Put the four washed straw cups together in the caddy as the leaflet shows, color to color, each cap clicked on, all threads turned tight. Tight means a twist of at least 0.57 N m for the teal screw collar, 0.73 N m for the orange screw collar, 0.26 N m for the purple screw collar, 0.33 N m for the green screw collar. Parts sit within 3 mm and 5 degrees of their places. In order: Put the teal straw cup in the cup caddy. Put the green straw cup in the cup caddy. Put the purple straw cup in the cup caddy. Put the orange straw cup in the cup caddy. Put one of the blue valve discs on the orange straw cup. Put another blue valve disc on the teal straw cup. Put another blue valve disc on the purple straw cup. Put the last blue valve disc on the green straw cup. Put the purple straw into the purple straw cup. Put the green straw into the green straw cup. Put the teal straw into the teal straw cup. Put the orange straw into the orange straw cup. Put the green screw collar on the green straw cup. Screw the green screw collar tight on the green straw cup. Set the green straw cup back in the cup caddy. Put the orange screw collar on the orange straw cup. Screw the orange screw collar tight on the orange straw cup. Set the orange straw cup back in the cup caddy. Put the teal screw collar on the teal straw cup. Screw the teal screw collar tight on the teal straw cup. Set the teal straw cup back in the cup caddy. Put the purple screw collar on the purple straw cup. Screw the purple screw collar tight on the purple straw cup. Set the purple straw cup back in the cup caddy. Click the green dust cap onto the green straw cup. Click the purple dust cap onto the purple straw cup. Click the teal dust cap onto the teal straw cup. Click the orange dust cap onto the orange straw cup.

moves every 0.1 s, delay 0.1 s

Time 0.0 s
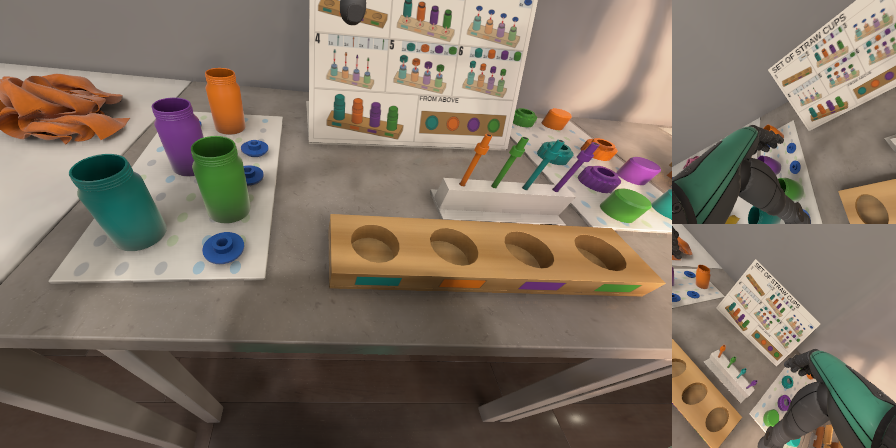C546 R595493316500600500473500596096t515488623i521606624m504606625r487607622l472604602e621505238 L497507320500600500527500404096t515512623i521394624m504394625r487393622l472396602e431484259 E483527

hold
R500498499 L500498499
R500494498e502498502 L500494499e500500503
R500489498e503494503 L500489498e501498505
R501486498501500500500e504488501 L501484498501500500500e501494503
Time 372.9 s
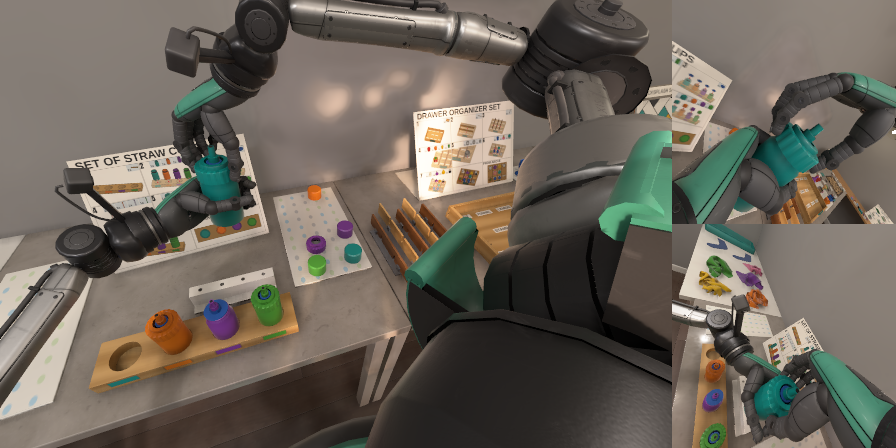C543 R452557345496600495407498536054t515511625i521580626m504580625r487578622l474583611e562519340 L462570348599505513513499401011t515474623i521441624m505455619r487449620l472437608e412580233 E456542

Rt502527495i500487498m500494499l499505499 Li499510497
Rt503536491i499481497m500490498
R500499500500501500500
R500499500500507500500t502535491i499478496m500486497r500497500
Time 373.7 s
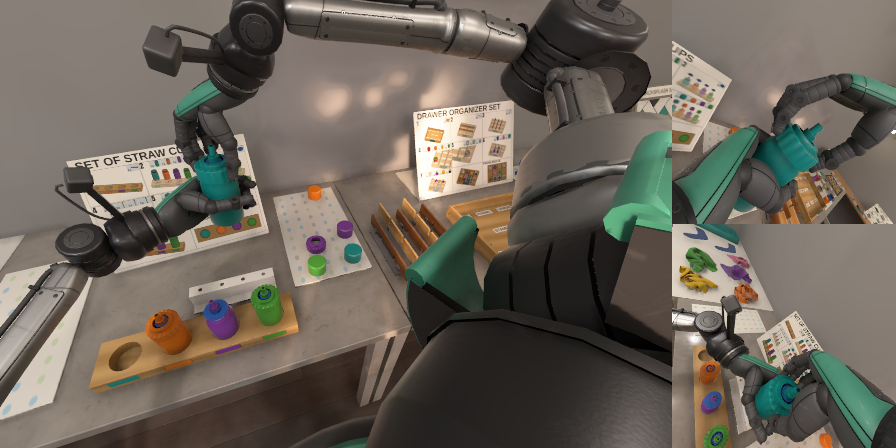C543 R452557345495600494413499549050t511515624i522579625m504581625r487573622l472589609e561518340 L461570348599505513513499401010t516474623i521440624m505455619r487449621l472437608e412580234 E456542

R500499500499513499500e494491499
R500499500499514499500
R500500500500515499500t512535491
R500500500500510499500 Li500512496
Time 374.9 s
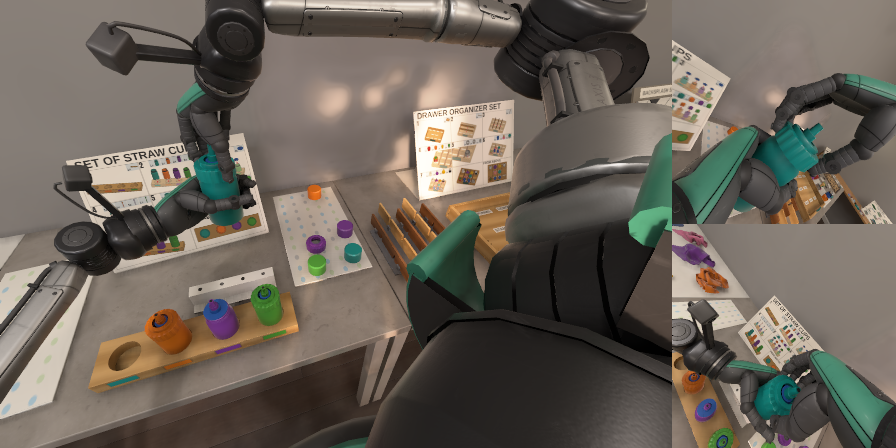C543 R452556345496600495429501571050t511515624i523579626m504581625r487573622l472589609e557513340 L462570347599505511511499401010t516473622i522440624m505455619r487449621l472437608e412580234 E456542

R500500500500511499500
R500500499 Li499513496
Ll501501500
Rt516536489i496478495
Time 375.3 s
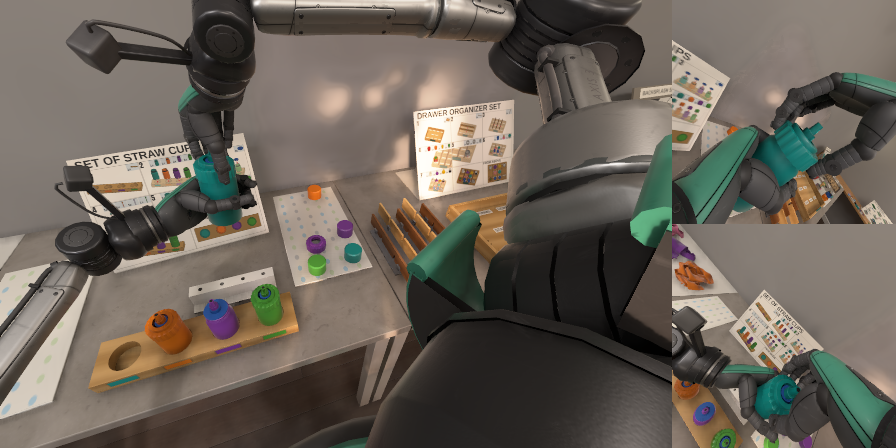C543 R452556345496600495437501578050t512515624i523579626m504580625r487573622l472589609e555512340 L462570347599505511511499401009t516472622i521440624m505455619r487449620l473438607e412580234 E456542

hold
hold
R500500500499509499500
R500500500499515499500
R500500500499512499500t516536489 Li500510497
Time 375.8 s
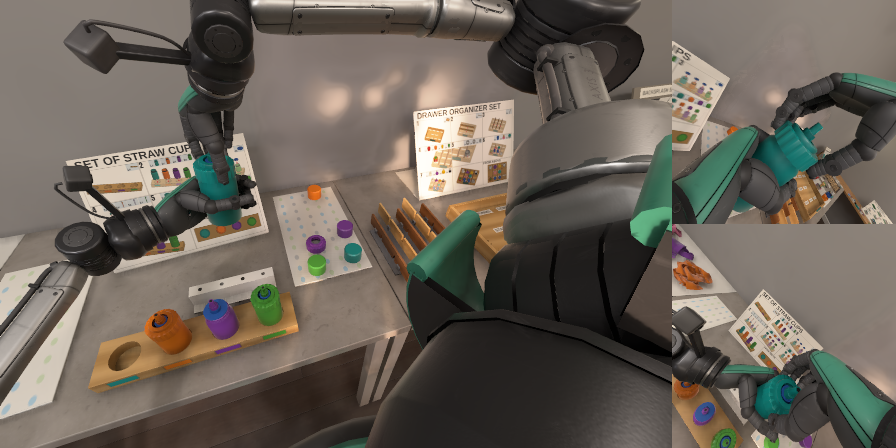C543 R452556345496600495442502581050t514515624i522579625m503580625r487573622l472589609e553511340 L462570347599505511511499401009t516472622i521441624m505455619r487449620l473438608e412580234 E456542

hold
R501500500500503499500
Li499508498
hold
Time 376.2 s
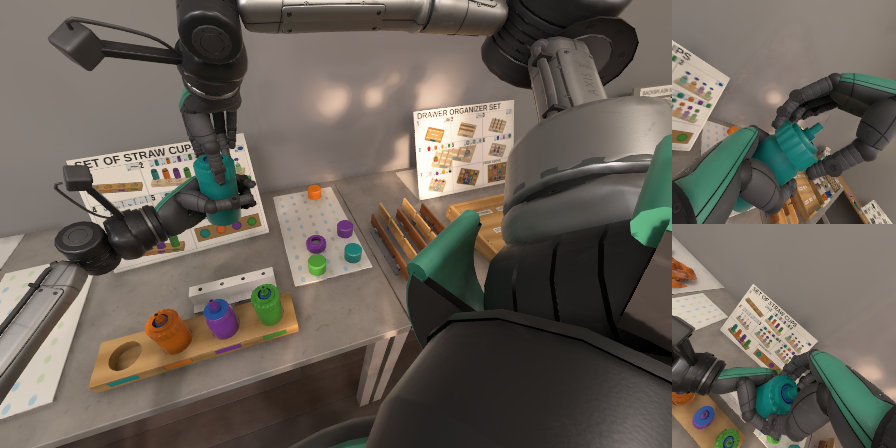C543 R452556346496600495446502584050t514515624i522579625m504580625r487573622l472589609e552510340 L462570347599505511511499401008t516472622i522441624m505456619r487449620l473438608e412580234 E456542

hold
R500500499499509499500 Li499512497
R500500499499515499500
R501500500499512499500t516536489
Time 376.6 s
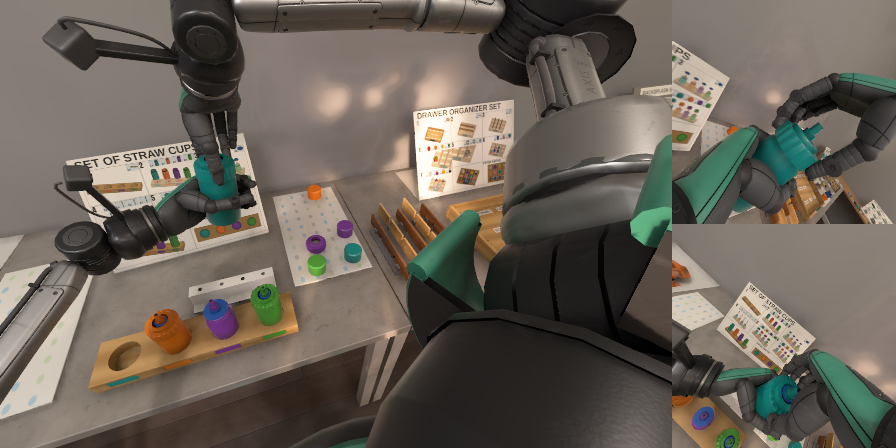C543 R452556345496600495452503588050t514515624i522579625m504581625r487573622l472589609e551510340 L462570347599505511511499401008t516472622i522441624m505456619r487449620l473438608e412580234 E456542

R501500500t517536489r501495499 Li499510497
Re497493498
R501500500500503499500
Rr500499499
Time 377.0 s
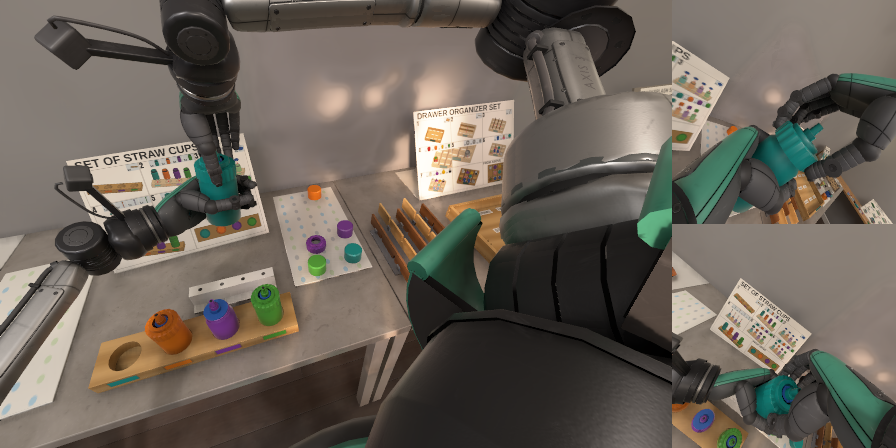C543 R452556346496600495457503590050t515515624i522579625m504581625r488572622l472589609e550508340 L462570347599505511511499401008t515472622i521441624m505456619r487449620l473438608e412580234 E456542

hold
R500501500500502500500
R501500500500496500500r500496499
R502500500500490500500
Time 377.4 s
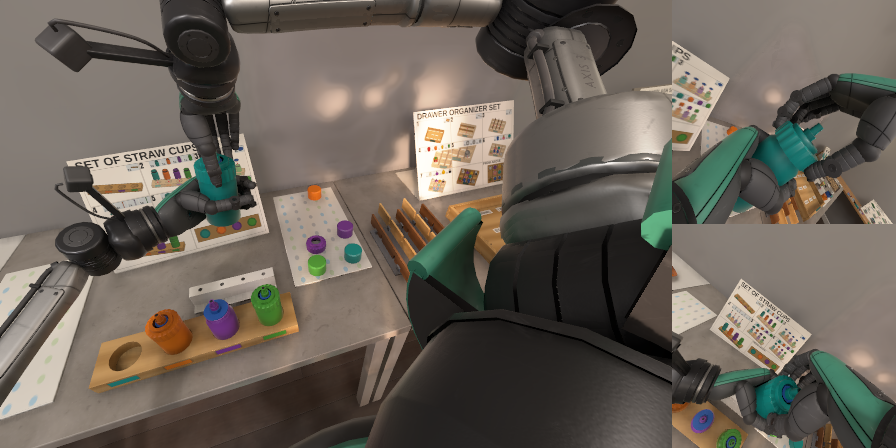C543 R452556346496600495453502588050t517515624i522579625m504580625r487572621l472589609e551509340 L462570347599504511511499401008t515471622i521441624m505456619r487449620l473438608e412580234 E456542

R502500499500488500500
R501500499500488500500t511536489r500501501
R500500499500493500500
Rt506534490r500503501
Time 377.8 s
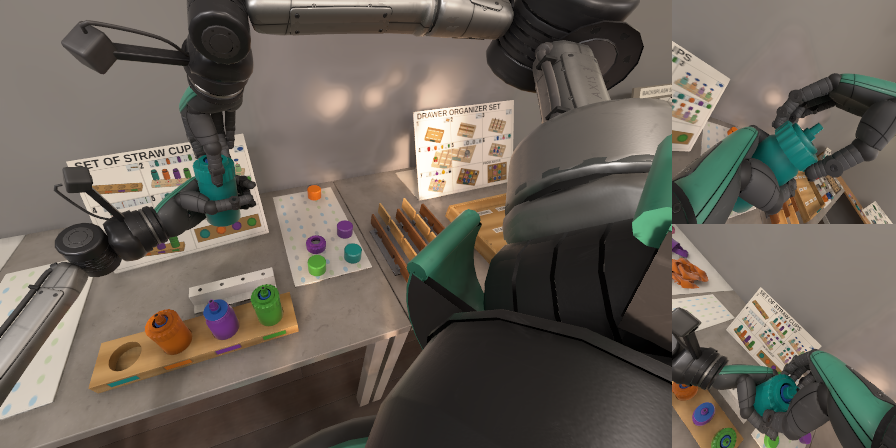C543 R452556346496600495438502579049t523516624i521580625m503579625r487571622l472589609e554512340 L461570347599505512512499401008t515472622i521441624m505456619r487449620l473438608e412580234 E456542

hold
R500500498500501500500t504534491 Lt502479495r501502499l500502500
Rt503534491r500498499 L500500500500499500500
hold
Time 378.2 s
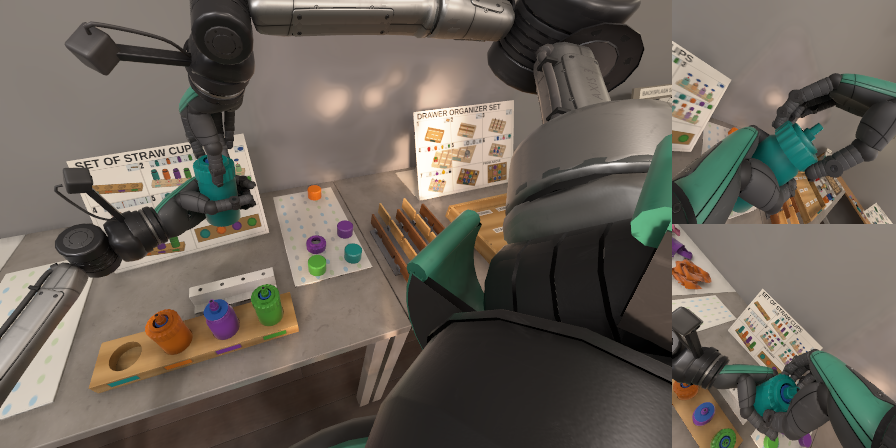C543 R452556346496600495438501579049t521516624i520580625m502580625r487572622l472589609e555512340 L461570347599504513513499401008t516472622i521441624m505456619r488450620l472438608e412581234 E456542

Rt502526494i499483497m502490498
Rt501509499i499494500m501496500r500501501 Ll502503500
R500500499t501500500i500501500m500501500r500502501
Rt501499500i500501500m500501500r500503501l500501500
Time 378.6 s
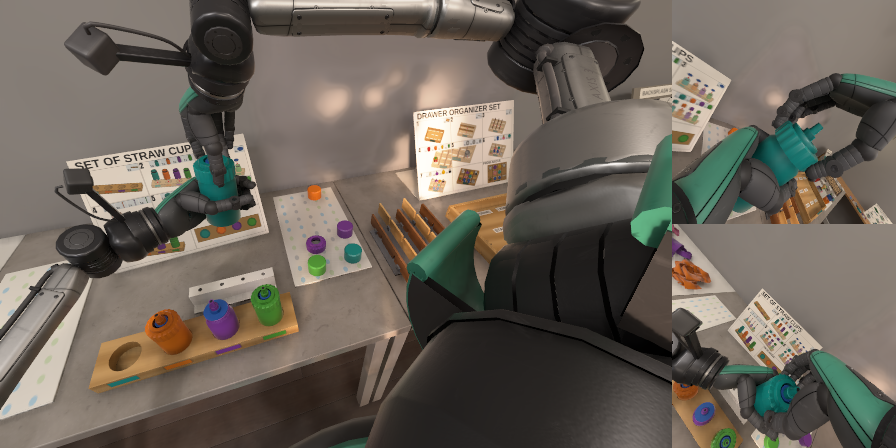C543 R452556346496600495439501579052t520515625i521582626m502581626r487572622l472589609e555512340 L461570347599504513513499401008t516472622i521441624m505456619r488450620l472439608e412581233 E456542

Rt501498500i500501500m500501500r500503500l500502499
Rt501498500i499501500m500501500r500504500l500503499
Rt500494500i499505500m500505500r500507500l500506498
Rt497489500i500511500m501511499r500514500l500507497
